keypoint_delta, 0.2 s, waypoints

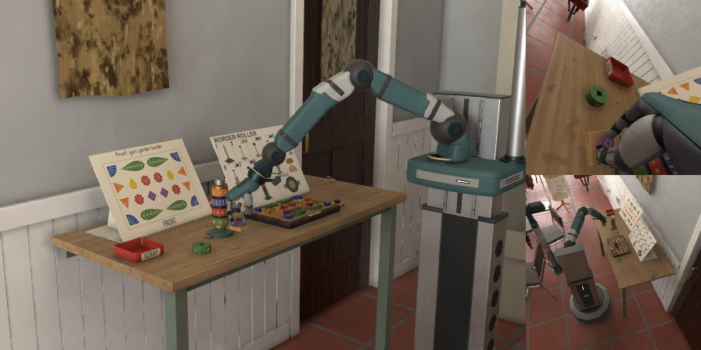R -75 598 1949, 0 100 4, -98 0 -19, 6, tips 16 31 125, 16 61 125, 7 43 69. Base. Camera 674, 0 23 97, 100 0 0

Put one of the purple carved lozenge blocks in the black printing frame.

R500500500494500499506500501t500504500i500496499m500500500 B488500501
